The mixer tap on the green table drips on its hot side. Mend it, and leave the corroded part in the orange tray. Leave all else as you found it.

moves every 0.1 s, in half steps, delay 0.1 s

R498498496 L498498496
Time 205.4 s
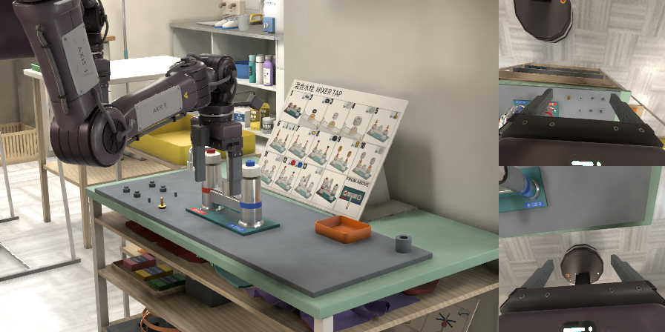C515 R481612629500600500557500418110e437568550 L408593711500600500443500582110e355472695

B502500496
B507499487
B513497475
R506502499 B520496462
B526494451
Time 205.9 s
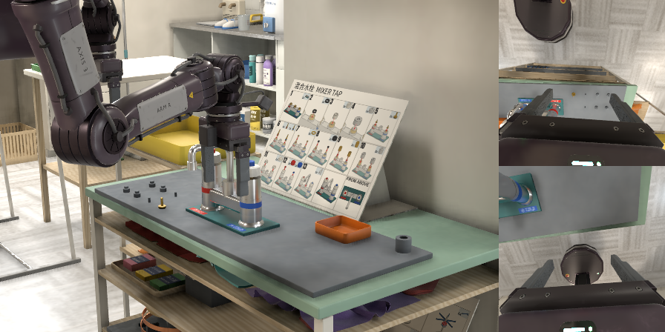C515 R487612625500600500553500415110e439568549 L419593710500600500447500585110e363473697

B531493442
B535492435
B537491429
B538490426
B538490425
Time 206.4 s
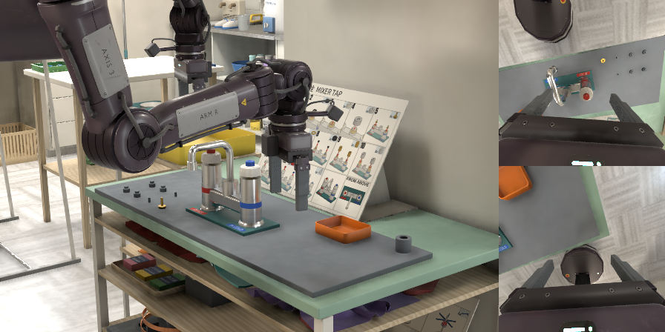C515 R517613603500600500531500405110e450568542 L471593703500600500469500595110e409472703

B538491426
B537491430
B534492437
B529493444
B523495454
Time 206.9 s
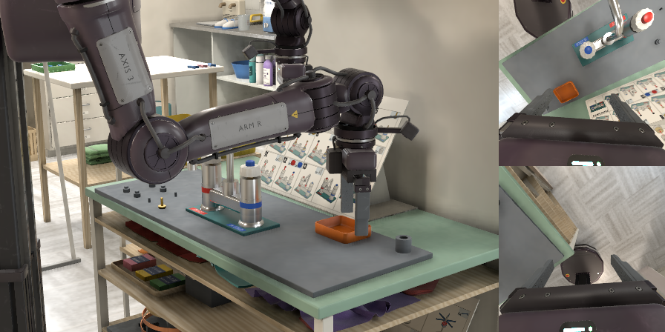C515 R541613571499600500505500400110e460568530 L523593679500600500495500600110e464472696

B518496465
R493496499 B512498477
B506499489
hold
hold
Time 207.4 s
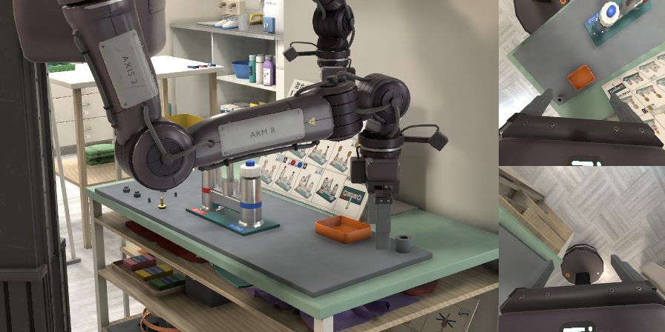C515 R547613558500600500495500400110e463568524 L539593667500600500505500600110e487472689

hold
hold
hold
L487492506500512500460
L470486517500524500460
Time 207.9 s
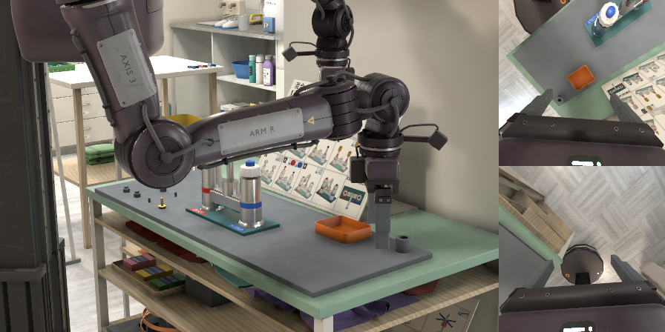C515 R547613558500600500495500400110e463568524 L539593668500600500506500600110e487472688

L447484534502526499460
L430486549502526499500
L421490554500526500460e420500533
L417496554500526500460e427486519
L416500552502526499460e441468504
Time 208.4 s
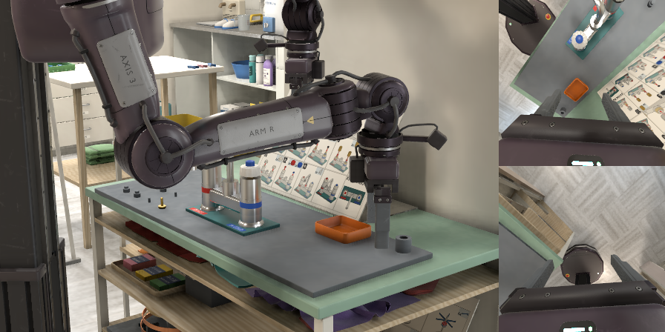C515 R546612559500600500495500400110e463568524 L523590680500600500531500595072e470472696

L413500556503526501466e457452491
L411502557501526502500e469450483
L412506558501526502500e477458482
L412508558500526500500e483466481
L412510558500528500500e489474485
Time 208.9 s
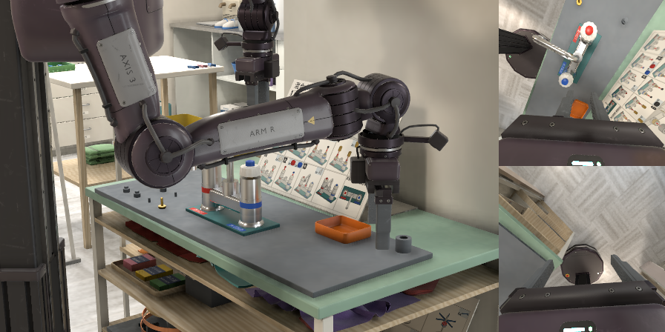C515 R547613558500600500495500400110e463568524 L500592695500600500554500584032e458460694

R497498499 L414514558500528500500e494486492
L415520555502526499500e499496498
L423530549502526499500
L435536542500526500500
L457536526501522502500
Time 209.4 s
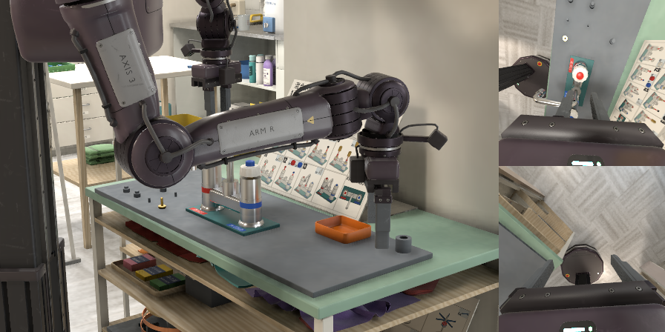C515 R547612559500600500495500400110e463568524 L478598711501600500574500567032e456456692

L479530512501516502500
L494516501500508500500
hold
L497496497502500499500
hold
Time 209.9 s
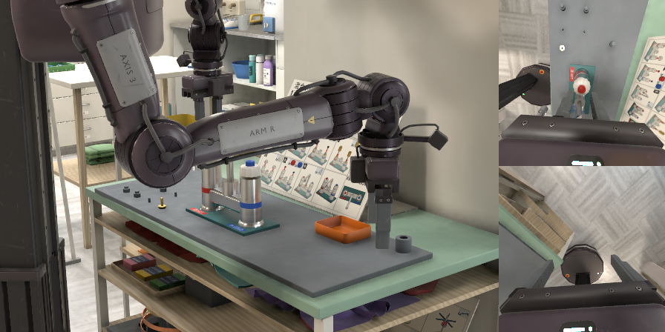C515 R547612559500600500495500400110e463568524 L474604713500600500580500559032e457462695

L497500499
L502514495
L505532491
L503542492
L500542496
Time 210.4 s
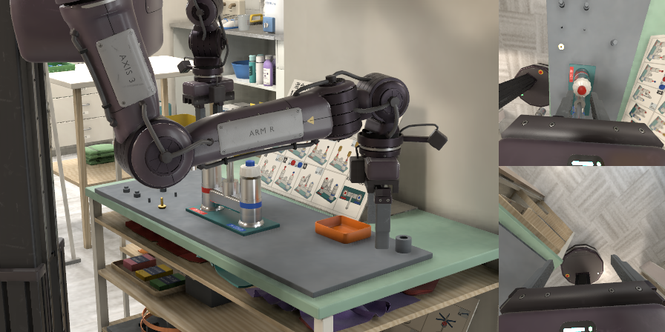C515 R547612559500600500495500400110e463568524 L475609712500600500580500559032e458465696

L499530498
L497516497
L497506497
hold
hold
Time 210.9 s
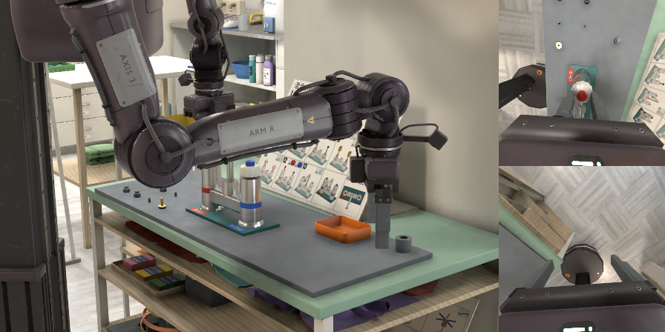C515 R547612559500600500495500400110e463568524 L475615712500600500580500559032e457472699

L497498499500500500477
hold
hold
hold
hold
hold
